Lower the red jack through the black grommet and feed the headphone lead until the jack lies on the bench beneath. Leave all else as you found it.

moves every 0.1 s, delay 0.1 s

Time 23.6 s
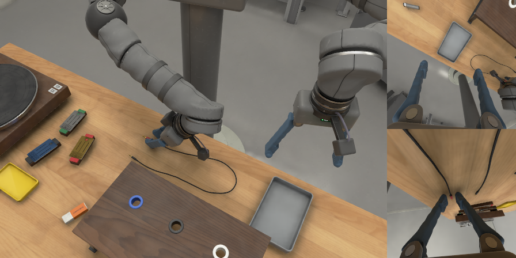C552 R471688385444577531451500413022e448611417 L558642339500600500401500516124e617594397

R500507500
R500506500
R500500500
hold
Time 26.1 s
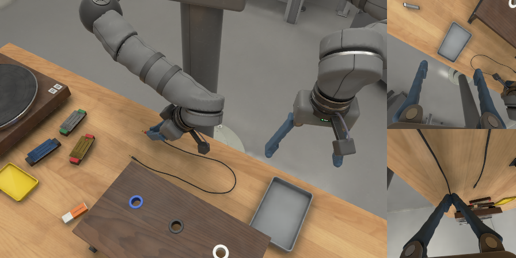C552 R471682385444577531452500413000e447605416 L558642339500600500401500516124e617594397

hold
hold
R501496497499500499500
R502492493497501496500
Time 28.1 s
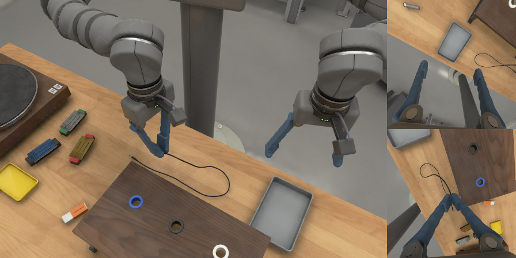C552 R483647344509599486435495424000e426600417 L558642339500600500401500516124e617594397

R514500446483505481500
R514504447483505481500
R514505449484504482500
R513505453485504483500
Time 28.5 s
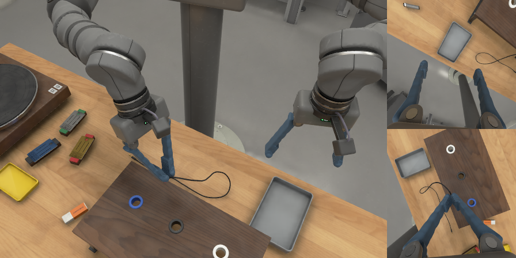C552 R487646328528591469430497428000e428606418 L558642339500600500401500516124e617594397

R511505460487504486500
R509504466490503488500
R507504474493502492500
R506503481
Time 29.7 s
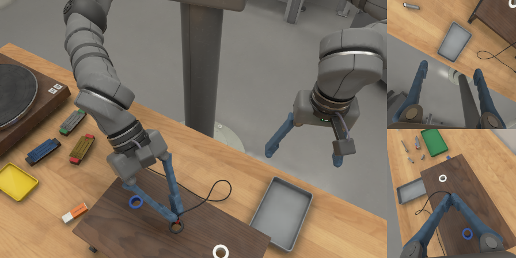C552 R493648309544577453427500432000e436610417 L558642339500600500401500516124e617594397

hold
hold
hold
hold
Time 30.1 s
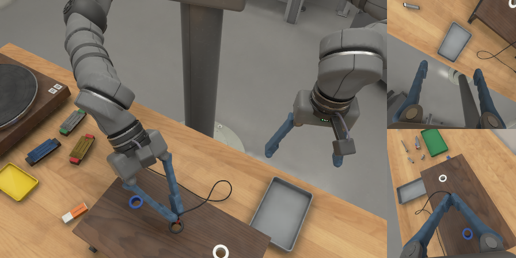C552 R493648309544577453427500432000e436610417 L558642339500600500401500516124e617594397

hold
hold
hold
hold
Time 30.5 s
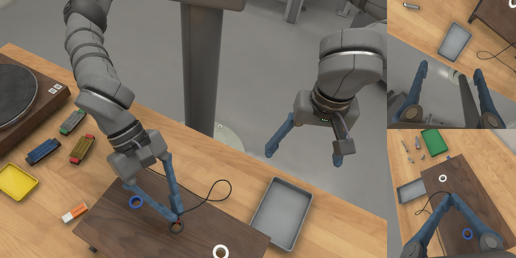C552 R493648309544577453427500432000e436610417 L558642339500600500401500516124e617594397

hold
hold
hold
hold
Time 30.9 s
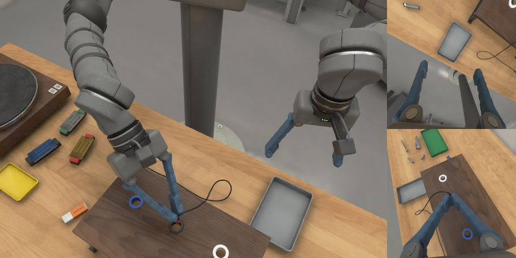C552 R493648309544577453427500432000e436610417 L558642339500600500401500516124e617594397

R499502500
R498505501
R498510501
R498513501
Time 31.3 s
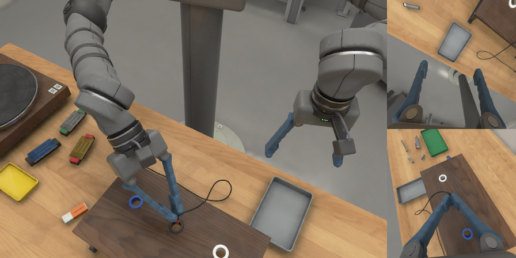C552 R492649309544577453427500432000e436610418 L558642339500600500401500516124e617594397

R499516501
R499518501
R499519501
R499518501
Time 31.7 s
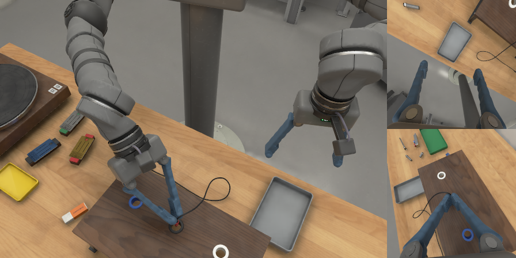C552 R492653310544577453427500432000e436612418 L558642339500600500401500516124e617594397

R499514501
R500511501500500500520
hold
hold
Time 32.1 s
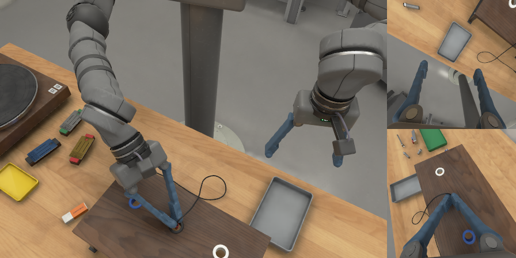C552 R492658310544577453427500432000e436615419 L558642339500600500401500516124e617594397

R500501500
hold
hold
hold
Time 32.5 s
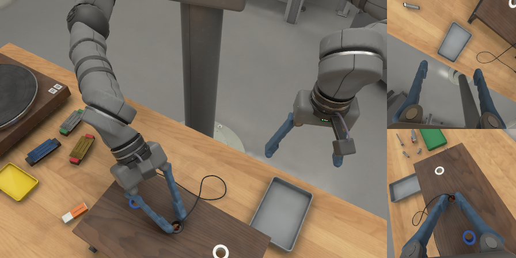C552 R492659310544577453427500432020e436615419 L558642339500600500401500516124e617594397

R498500502501500502500
R496500504503500503500
R491500509506500506500
R488501513510500509500
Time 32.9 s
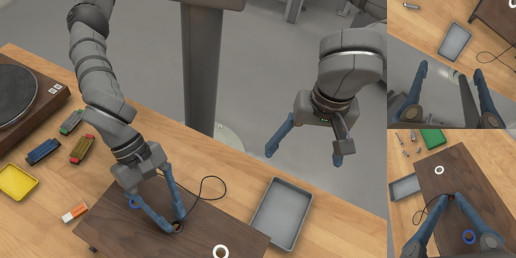C552 R491659310543578454427500432020e436615419 L558642339500600500401500516124e617594397

R484502517513500512500
R482501519515500513500
R482501520515500513500
R482500519514500513500
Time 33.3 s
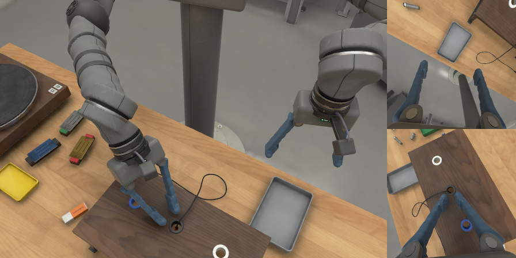C552 R487660315534587464427500432020e438610417 L558642339500600500401500516124e617594397

R487500516511500511500
R491500511508500508500
R494501507
R497500503
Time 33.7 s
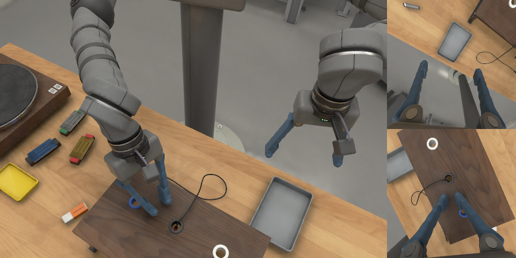C552 R482660320523594475427500432020e442604416 L558642339500600500401500516124e617594397

hold
hold
hold
hold
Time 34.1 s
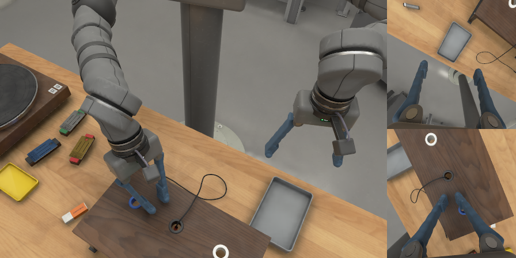C552 R481660321521595477427500432020e443603416 L558642339500600500401500516124e617594397

hold
hold
hold
hold
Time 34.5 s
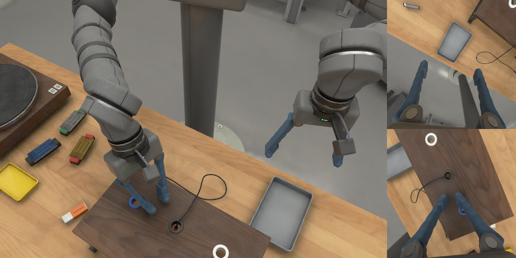C552 R481660321521595477427500432020e443603416 L558642339500600500401500516124e617594397

hold
hold
hold
hold
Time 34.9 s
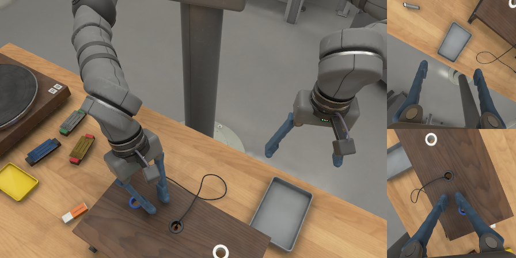C552 R481660321521595477427500432020e443603416 L558642339500600500401500516124e617594397

R498498505 L496502503499501500460
R496496512 L492505507498502501460
R491493524 L486509512495505503460
R487491536 L481511516492509505460
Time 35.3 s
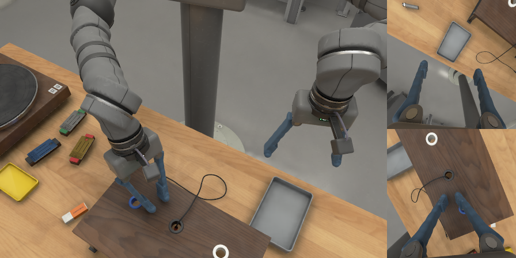C552 R481659322521595477427500432020e441605416 L557643340500600499401500517123e617594397

R482490549 L477514519488513507460
R479491559501500500540 L473515522486516509466
R477494565501500500540 L472518523485518510500
R477498568502499500540 L472519523484518510500
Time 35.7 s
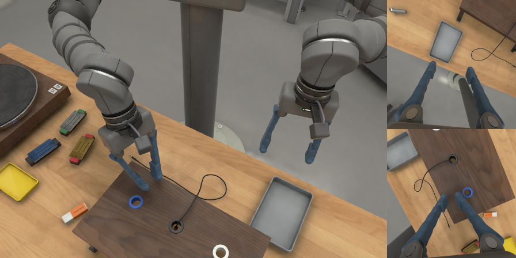C552 R476656335521595476427499432020e422613421 L551647346493599489404496529075e622598401

R476502568502499500540 L473522522484518510500
R476506568502499500540 L473523521484518510500
R476508568502500500540 L474525520484518510500
R477509567502500500540 L475526520484518510500
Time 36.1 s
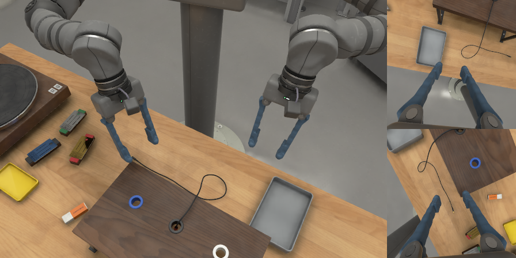C552 R469656356521595476427499432060e403619432 L542653353479594474412494548050e628604408

R478508562502500500540 L475528519484518510500
R481508555502499500540 L476528518484518511500
R485506543502499500525 L475529514484518511500
R490505531 L473530509484519511500
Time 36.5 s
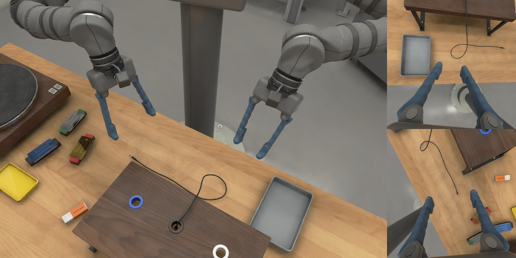C552 R462659376521595476426499432100e388621444 L534662358464586464424495565050e634609416

R494502518 L472529501484518510500
L471529494484518510500
L471528488485517509500
L471528485486515508500
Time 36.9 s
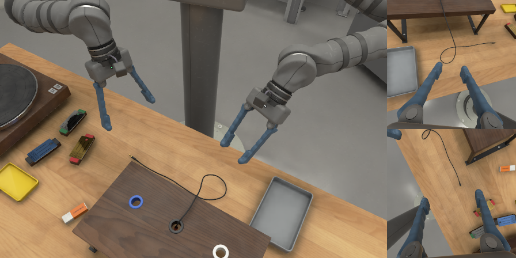C552 R459660384521595477427499432124e383621449 L525671360447574459439500579050e635614421

L471528482490510506500
L472528482
L477524484
L483518489
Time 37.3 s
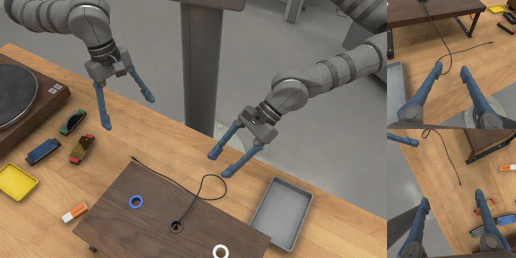C552 R459660384521595477427500432124e383621449 L516680355436565459451506587050e631622419

L491510493
hold
hold
hold
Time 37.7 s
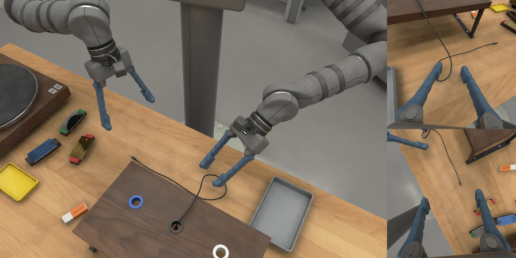C552 R459660384521595478427500432124e383621449 L511684352436564459451506587050e626627417

hold
L499502499500500500480
L498503499500500500460
L498503499500500500460
L498501499500500500460
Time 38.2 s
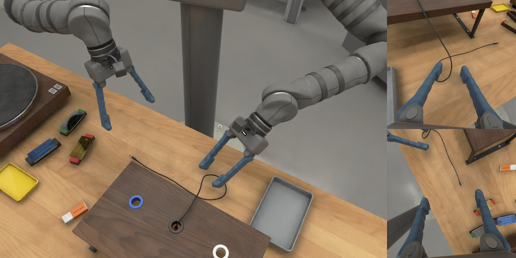C552 R459660384521595478427500432124e383621449 L511685352436564458451507587049e626628417

L499500499500500500468
hold
L500500500
L500499500
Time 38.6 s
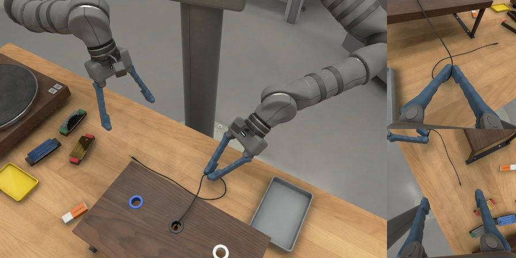C552 R459660384521595478427500432124e383621449 L511685351436564458451507587001e626628417

L500495500
L499488499
L498476497
L497465495501500499500
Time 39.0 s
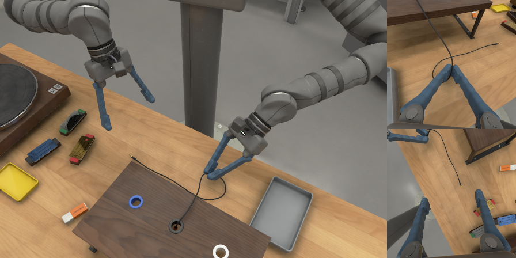C552 R459660384521595478427500432124e383621449 L511684351436564458451507587001e626628417

L497455494504500494500
L497450494507500489500
L496446494510500485500
L496446493511501483500
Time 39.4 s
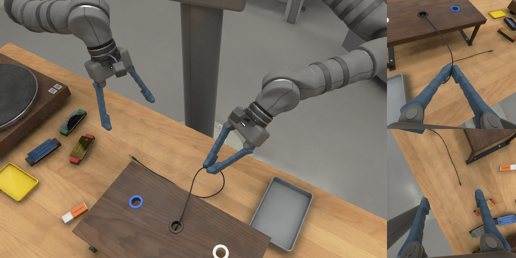C552 R459660384521595478427500432124e383621449 L510671350439568460450506587001e625622412

L496446490512501482500
L495447485512501482500
L494448480512500482500
L494451475512500482500
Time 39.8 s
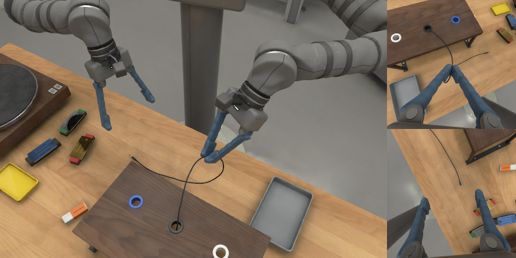C552 R459660384521595478427500432124e383621449 L509655347452583470452504587001e616612399

L493454470511500482500
L492457466511500481500
L491460462511500481500
L490466459511500482500
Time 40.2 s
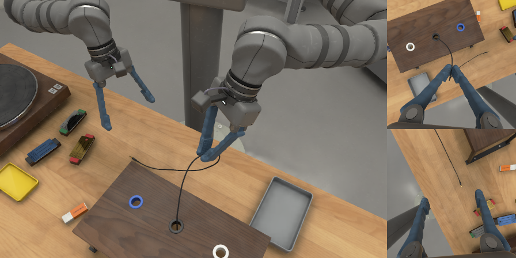C552 R459660384521595478427500432124e383621449 L507640338470593481453502588001e599599387

L489484458511500482500
L489504460510500483500
L490526467509500484500
L492540475507500487500
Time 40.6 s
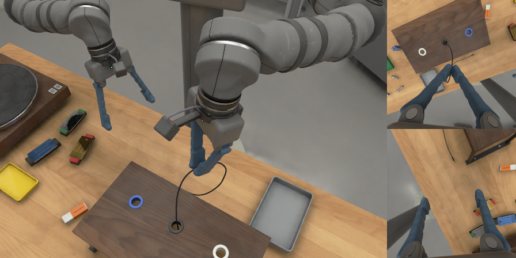C552 R459660384521595478427500432124e383621449 L503633325488599494453500588001e575587379

L494545481
L494546485
L495541487499500498500
L496537489
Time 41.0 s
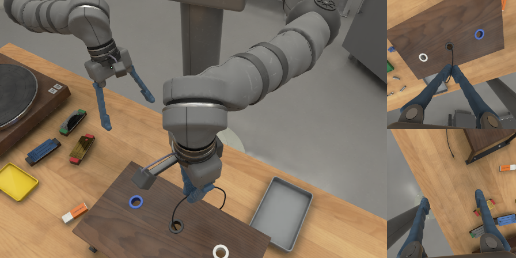C552 R459660384521595478427500432124e383621449 L501645317499600501453498588001e556589379

L496530491
L497524493
L498518494
L498513496
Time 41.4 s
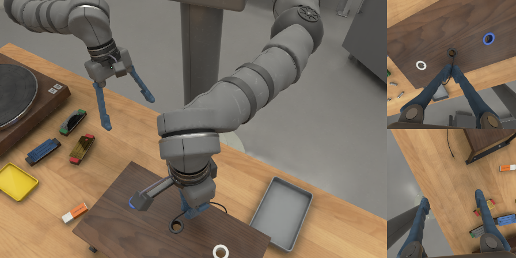C552 R459660384521595478427500432124e383621449 L500655314500600501453499588001e551594380

hold
hold
hold
hold
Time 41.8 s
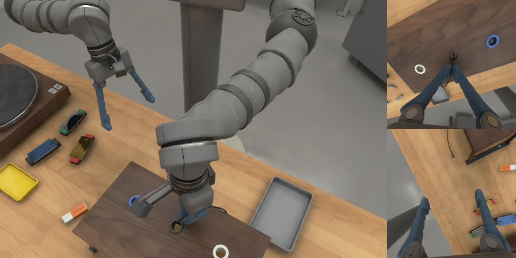C552 R459660384521595478427500432124e383621449 L499658313500600500453500588001e549596380

hold
hold
hold
hold
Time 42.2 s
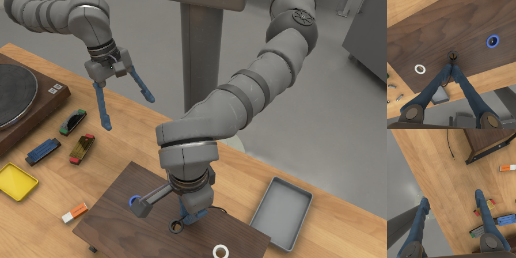C552 R459660384521595478427500432124e383621449 L499658313500600500453500588001e549596380

hold
hold
hold
hold
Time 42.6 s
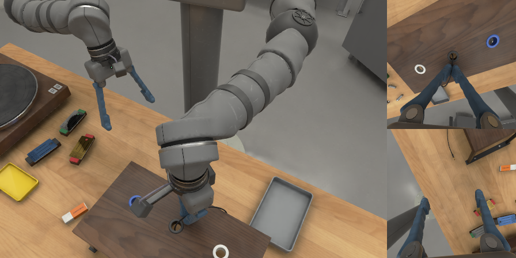C552 R459660384521595478427500432124e383621449 L499658313500600500453500588001e549596380

hold
hold
hold
hold
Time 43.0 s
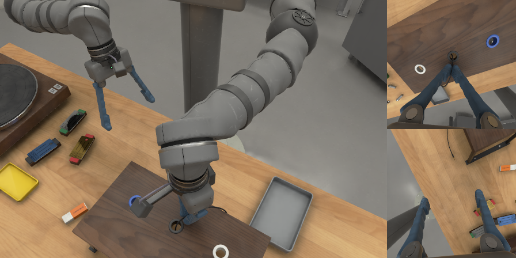C552 R459660384521595478427500432124e383621449 L499658313500600500453500588001e549596380

hold
hold
hold
hold
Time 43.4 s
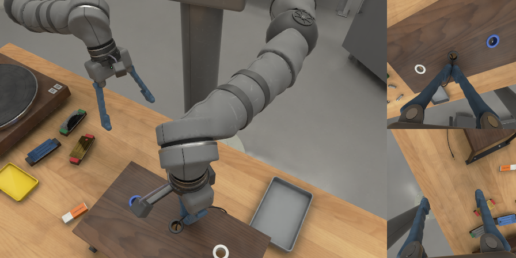C552 R459660384521595478427500432124e383621449 L499658313500600500453500588001e549596380

hold
hold
hold
hold
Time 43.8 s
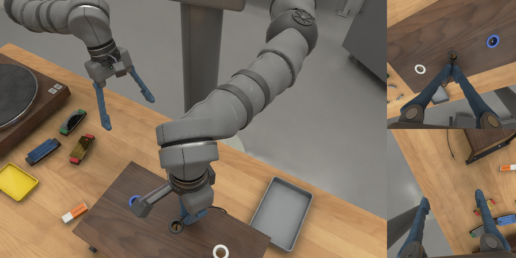C552 R459660384521595478427500432124e383621449 L499658313500600500453500588001e549596380

hold
hold
hold
L500500500500500500521
